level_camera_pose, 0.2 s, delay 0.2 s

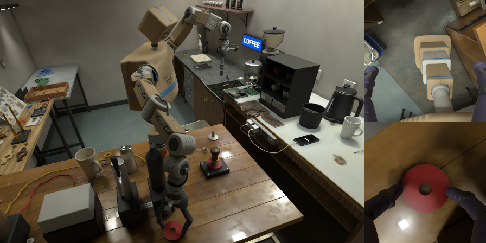R -69 710 412, -11 94 -33, -95 0 30, 59, tips 0 -39 146, 0 37 146. L 222 456 1264, 0 100 0, -19 0 -98, 126, tips 0 75 146, 0 -74 147. Base. Camera 1829, -3 55 84, 100 5 0
R483678353489594467405500530059t500500500i500500500 L555614566500600500481500402126t500500500i500500500 B500500500

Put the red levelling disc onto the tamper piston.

R483677353490594467405500530035t500514498i500480497
